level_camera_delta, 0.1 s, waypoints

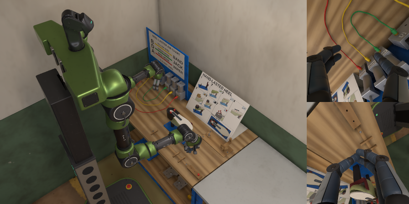R 127 1583 1113, -14 98 16, -98 -12 -13, 0, tips 0 -4 144, 12 4 145, -12 4 146. L -59 1546 1662, -8 100 3, 36 0 93, 80, tips 0 49 146, 12 -48 147, -12 -48 147. Base. Camera 2506, -4 72 69, 100 6 0

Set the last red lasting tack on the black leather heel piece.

R504505489500500500501t500500499i500500500m500500499 L500500500500501500499t500500500i500500500m500500500 B500500500
